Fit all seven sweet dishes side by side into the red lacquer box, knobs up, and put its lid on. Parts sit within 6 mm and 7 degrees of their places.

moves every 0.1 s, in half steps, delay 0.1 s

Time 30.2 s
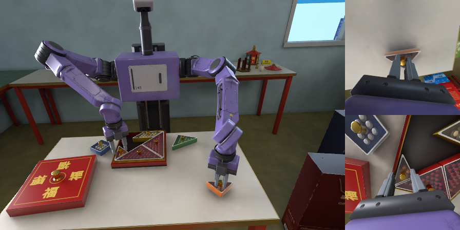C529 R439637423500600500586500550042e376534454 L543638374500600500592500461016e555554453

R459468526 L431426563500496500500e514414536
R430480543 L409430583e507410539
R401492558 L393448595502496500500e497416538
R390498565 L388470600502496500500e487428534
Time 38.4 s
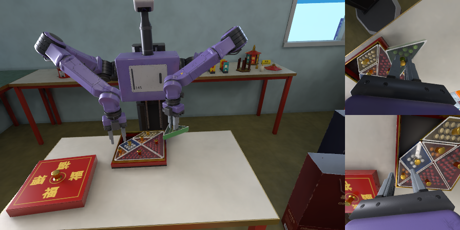C529 R437629428500600500595500532057e373529460 L501626450500600500578500437017e570531472

R395500412 L369488512500482500500e380474442
R384502406 L357494513500480500500e366476447
R384502406 L358498515500480502500e363484458
R387500405 L362500516500482502500e364492470
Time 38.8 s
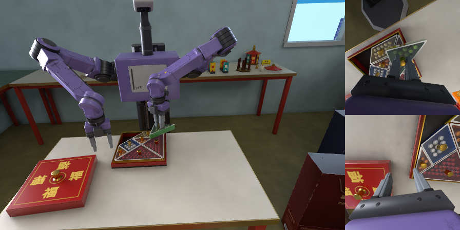C529 R416629411500600501595499532057e363536462 L475624452501600500585499448017e547527462

R389498405 L362502516500482502500e366500480
R390500407498498500500 L364506515499480502500e370508489
R395504412 L378518512499482502500e387522490
R405506419 L402528511500486502500e409532488
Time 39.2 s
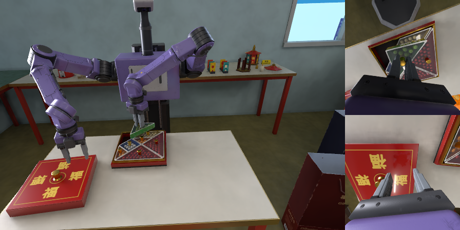C529 R398629396501600501594499533057e359542462 L453625454501600500590499457017e523528459

R433506442 L438532506500492502500e440530489
R463506464 L470528503
R484504485 L492518500
hold
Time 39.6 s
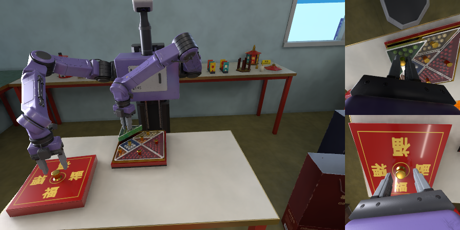C529 R387631386501600500594499533057e360546460 L442630456500600500592500461017e515533458

hold
hold
hold
L500504498
L500510498
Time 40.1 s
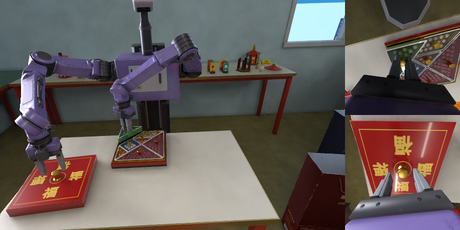C529 R386631386500600500594500533057e360546460 L442631456500600500592500461017e514533458

L500518500
L500524500
L500528500
L502530500
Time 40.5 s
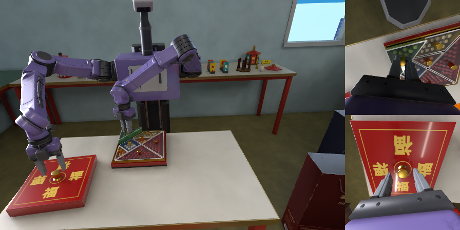C529 R386631386500600500594500533057e360546460 L442635455500600500592500461017e513535457

L502526500
L500522500
L500514500e497512495
L500508500500500500526
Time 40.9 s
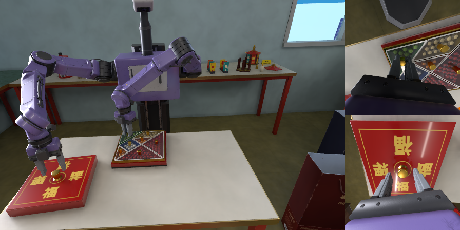C529 R386631386500600500594500533057e360546460 L442639455500600500592500461017e511537456

hold
hold
hold
hold
L500490502
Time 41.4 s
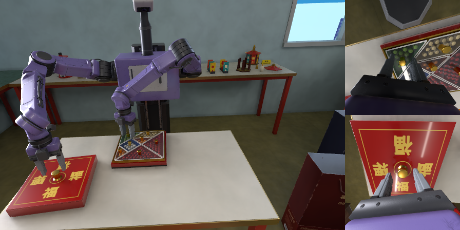C529 R386631386500600500594500533057e360546460 L442640455500600500592500461043e512537456

L502476501
L508456500
L520442497
L550436494e564462510
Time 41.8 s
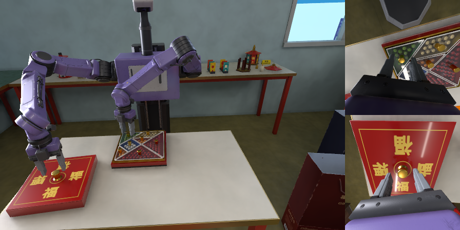C529 R386631386500600500594500533057e360546460 L445632455500600500592500461043e515533458

L584442491e593462511
L614462488e614470512
L633480487e625478518
L641492488e629488523
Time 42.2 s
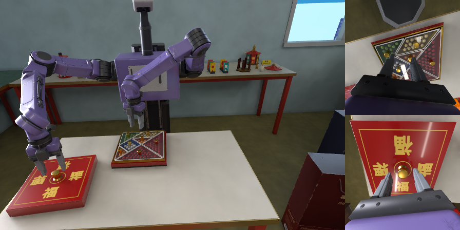C529 R386631386500600500594500533057e360546460 L462625453500600500592500461043e534527460

L641498488e631496533
R500500500 L643500487e631504543
L643502487e632514553
L643502487e630520564
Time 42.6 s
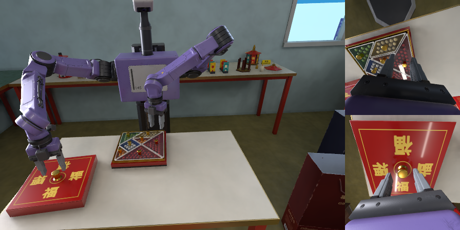C529 R386631386500600500594500533057e360546460 L487625451499600500592501461043e559527467

L641502488e624528574
L633500487500498498500e613534578
L617502489e593538575
L585502493
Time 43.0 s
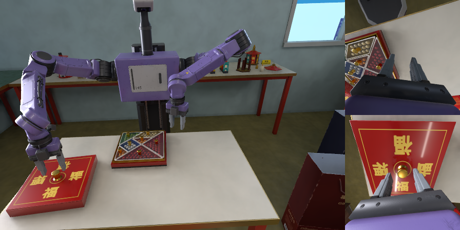C529 R386631386500600500594500533057e360546459 L513625448499600500592501462043e580534481

L552502496
hold
L508500498
hold
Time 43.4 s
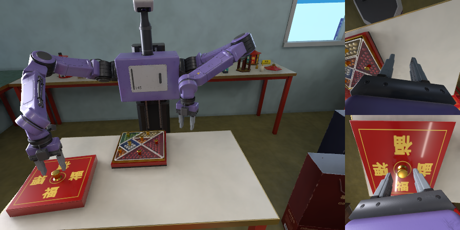C529 R386631386500600500594500533057e360546460 L518625448500600500592500462043e585536486

hold
hold
R502510500
R502522500
R500534500
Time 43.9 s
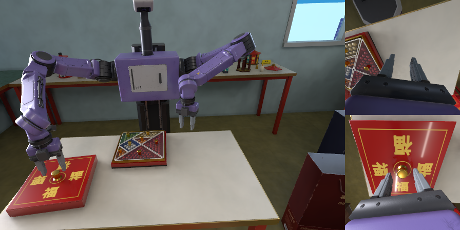C529 R387633386500600500594500533057e360546459 L518625448500600500592500462043e585536486

R500538500
R500530500
R500518500500500500460
R500506500500500500460
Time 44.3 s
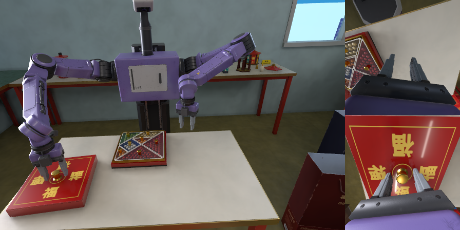C529 R387638386500600500594500533043e361548457 L518625448500600500592500462043e585536486

R500502500500500500460
R500500500500500500490
R500498500500500500490
R502490500500500500490
R505476503
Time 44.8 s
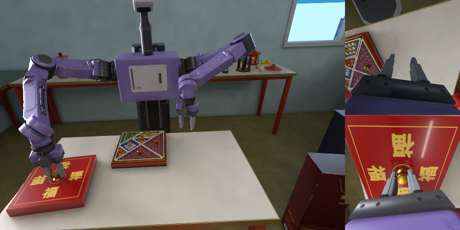C529 R386638386500600500594500533029e361548457 L518625448500600500592500462043e585536486

R520454514
R540436530500502500500
R571426549e496454528
R594428566500504500500e502452526
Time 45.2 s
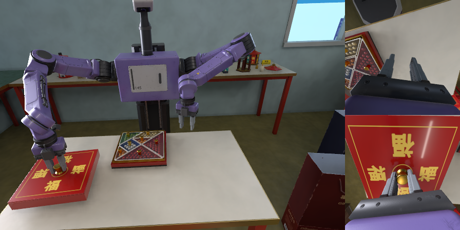C529 R393628390500600500595500532029e360542461 L518625448500600500592500462043e585536486

R608446577500504500500e511452520
R615464580500504500500e521454511
R616482582502504500500e531458501
R618492583502504500500e540462495
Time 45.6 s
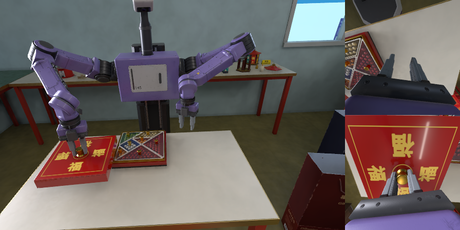C529 R413621404500600499596500530029e363534464 L518625448500600500592500462043e585536486

R616498584502504500500e549462491
R616500584e556462487
R616498584500504500500e564462485
R618498583500504498500
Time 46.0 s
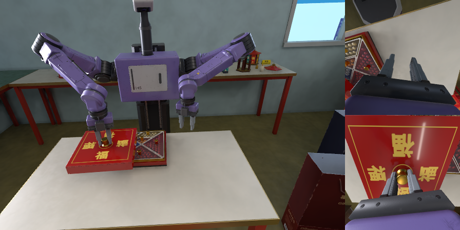C529 R434621419499600500596501527029e373527461 L518625448500600500592500462043e585536486

R618498583500504498500
R616500582501504498500
R601504573e581480487
R584508560502502500500e569490488
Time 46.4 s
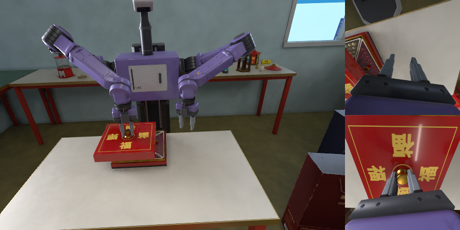C529 R454621433500600500597501524029e389520459 L518625448500600500592500462043e585536485

R554512539
R528512522
R510508508
hold
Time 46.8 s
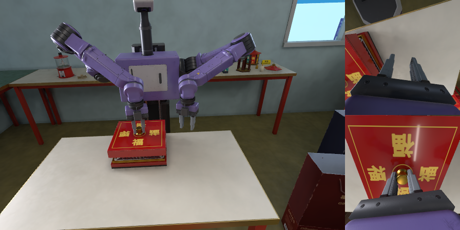C529 R461623438500600500597500524029e395520458 L518625448500600500592500462043e585536486

hold
hold
R500504502
R500510502
R500518502
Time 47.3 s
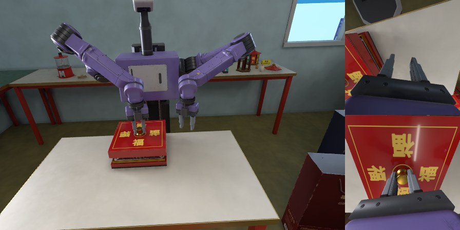C529 R461624438500600500597500524029e396520457 L518625448500600500592500462043e585536486

R500524500
R500526500
R500526500
R500524500
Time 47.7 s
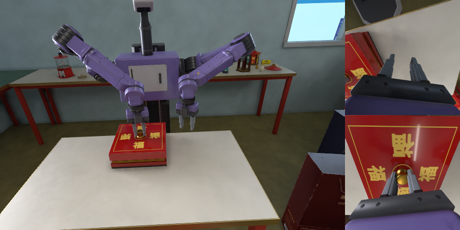C529 R461628438500600500597500524029e398522456 L518625448500600500592500462043e585536486

R500520500
R500512500
R500506500500500500527
R500502500
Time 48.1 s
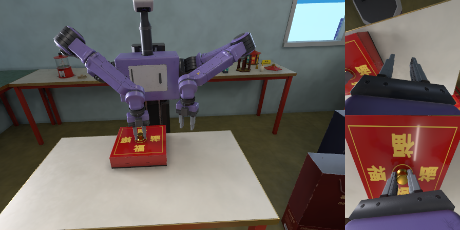C529 R462632438500600500597500524029e399523455 L518625448500600500592500462043e585536486

hold
hold
R500498500
R500490500
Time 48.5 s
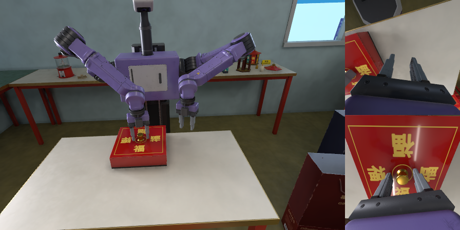C529 R462632438500600500597500524056e400523455 L518625448500600500592500462043e585536486

R499478502e485494508
R497462503e477488514
R490450502e468482520
R466444506e448478533
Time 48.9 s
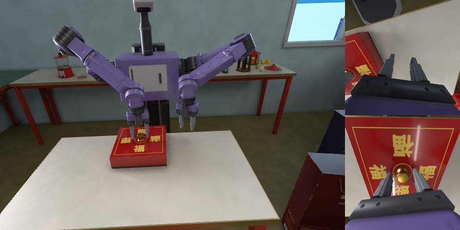C529 R461627438500600500597500524056e396521457 L518625448500600500592500462043e585536486

R441442510e424478544
R409440515e397482561
R392438519e380490575
R386442521500502500500e377502582
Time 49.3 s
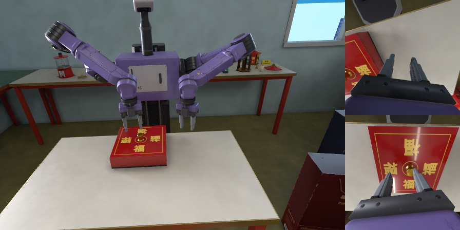C529 R450617440500600500597500524056e379518467 L518625448500600500592500462043e585536486

R396448520e390512581
R426464515
R455478509
R480490503
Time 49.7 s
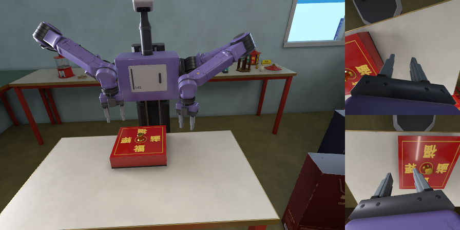C529 R433608443501600499597499523056e363520479 L518625448500600500592500462043e585536486

hold
R498500500
hold
hold
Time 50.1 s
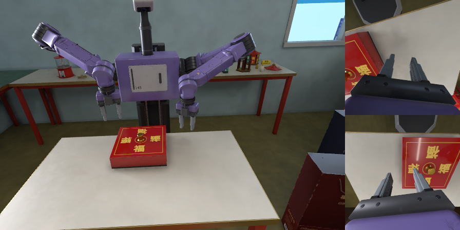C529 R431607443500600500597500523056e363520480 L518625448500600500592500462043e585536486

hold
hold
hold
hold
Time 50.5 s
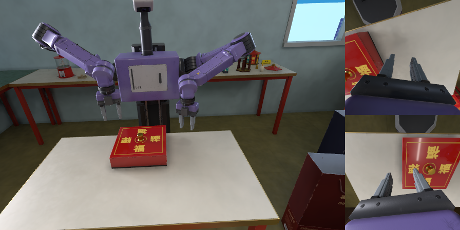C529 R431607444500600500597500523056e363520480 L518625448500600500592500462043e585536486

hold
hold
hold
hold
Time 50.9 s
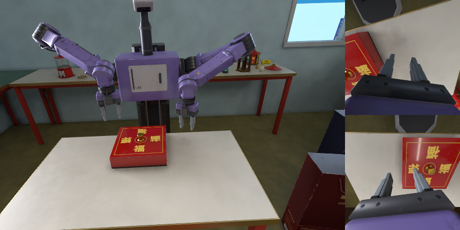C529 R431607444500600500597500523056e363520480 L518625448500600500592500462043e585536486

done
